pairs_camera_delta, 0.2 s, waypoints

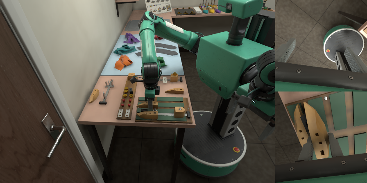R 71 68 868, 6 78 63, 15 -63 76, 32. L 354 101 526, 7 77 63, -37 -56 74, 110. Base. Camera 1492, -7 -78 -63

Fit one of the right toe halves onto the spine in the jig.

R: position x=+1 y=+4 z=+4 rotation rx=+0.0 ry=+0.1 rz=+0.0 grip=-10 | L: position x=+0 y=+0 z=+0 rotation rx=-0.1 ry=+0.0 rz=+0.0 | base forward=+0 left=+0 turn_left=+0.0
